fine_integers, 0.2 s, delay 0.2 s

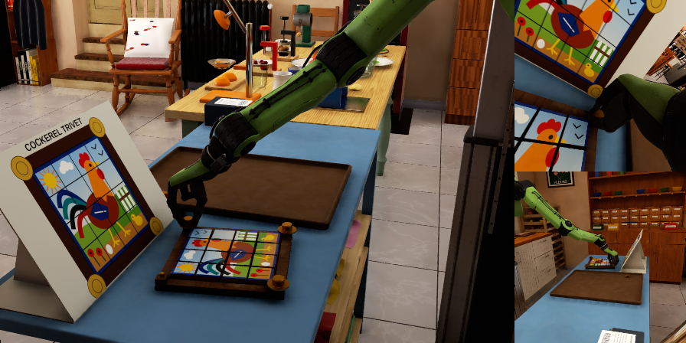R 415 -612 43, 2 -1 -100, 11 -99 1, 14, tips 14 30 124, 24 57 125, 6 60 125, -10 43 56. Base. Camera 1370 32 605, -83 -42 -37, -45 89 1
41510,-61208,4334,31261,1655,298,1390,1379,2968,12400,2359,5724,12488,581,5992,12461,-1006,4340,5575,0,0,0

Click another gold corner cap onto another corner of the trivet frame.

41362,-61190,4110,31283,1565,284,27,1579,4268,12100,2259,5324,12388,589,5582,12331,-1002,4259,5545,13,-1,4
